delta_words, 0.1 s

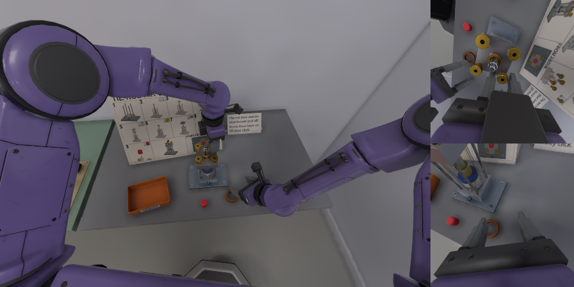R 97 629 300, -39 73 56, 82 0 57, 65. L -6 507 398, 0 100 0, -27 0 96, 30. Base. Head 6 51. Camera 684, 0 78 62, 100 0 0

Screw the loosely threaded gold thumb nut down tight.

R right 0 L up 1 ccw 3 close 30 B500500500
